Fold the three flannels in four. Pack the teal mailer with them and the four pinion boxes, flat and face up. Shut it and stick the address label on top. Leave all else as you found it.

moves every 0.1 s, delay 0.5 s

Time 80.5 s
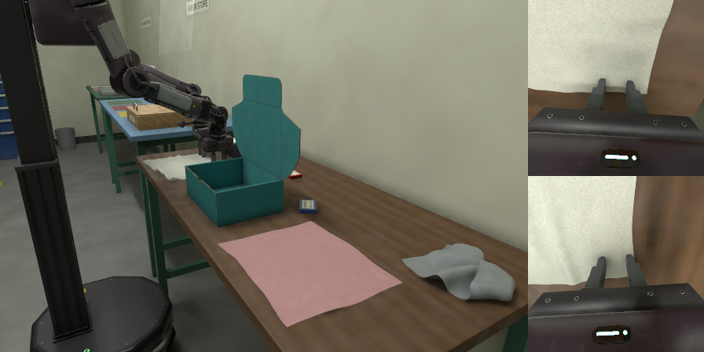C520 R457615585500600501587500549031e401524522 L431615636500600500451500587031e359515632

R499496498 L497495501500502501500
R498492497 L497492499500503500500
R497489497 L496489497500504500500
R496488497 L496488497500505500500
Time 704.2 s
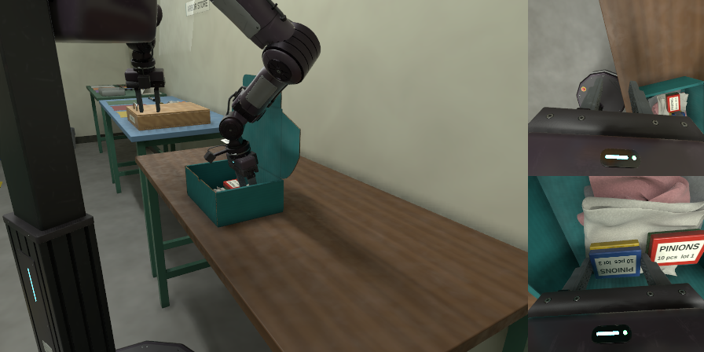C520 R490606500520597511453500588075e514505432 L410549536496597522598500518040e367443563

hold
R499495499
R498491499
R497488498
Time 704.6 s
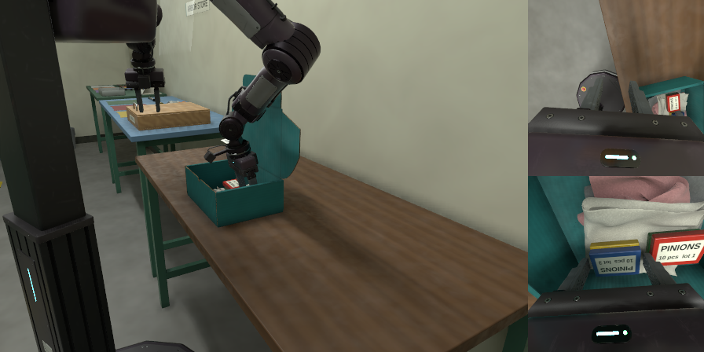C520 R490606500520597511453500588084e514505431 L409549536496597522598500518040e367443563

R497486497
R496484497e503497501
R495483497500500500495
R493480497
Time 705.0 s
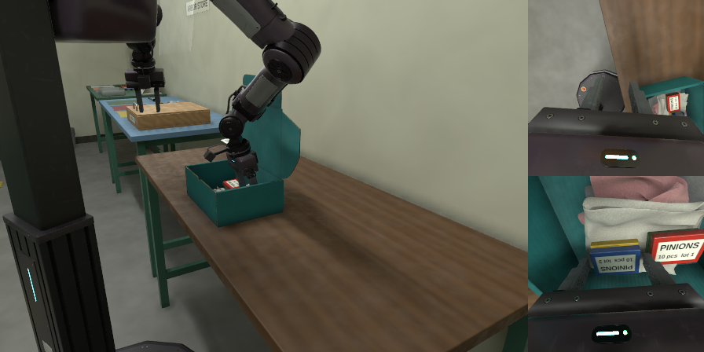C520 R490605500520597511453500588084e514505431 L410549536496597522598500518040e367443563

R490477495499499500500
R488474495
R486473495499500501500
R487477496499500501495e493507504
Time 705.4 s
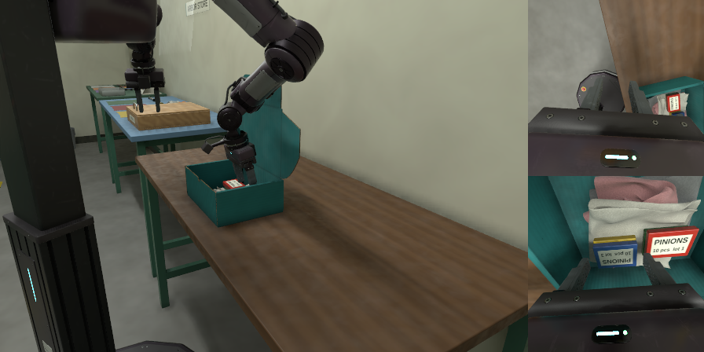C520 R489599499520597511453500588084e515504430 L409550536496597522598500518040e367443563

R490482497e488513499
R494490497500500500497e490511498
Re496504500
R499500499
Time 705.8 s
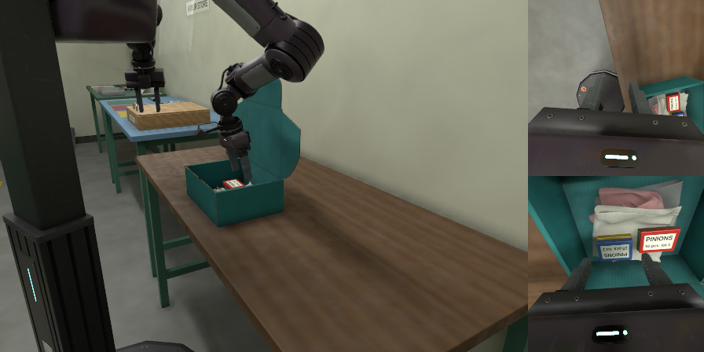C520 R484588497519598511452500588079e515504430 L410549536496597522598500518040e367443563

hold
hold
B498503492
B495509478
